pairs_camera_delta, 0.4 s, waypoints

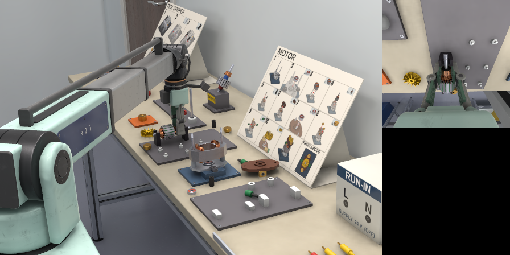R -39 3 1937, 5 93 35, 38 31 -87, 21. Base. Camera 729, -6 -93 -36

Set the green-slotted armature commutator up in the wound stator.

position x=-1 y=-16 z=-9 rotation rx=+0.8 ry=+0.4 rz=-1.1 grip=-21 | base forward=+0 left=+0 turn_left=+0.0
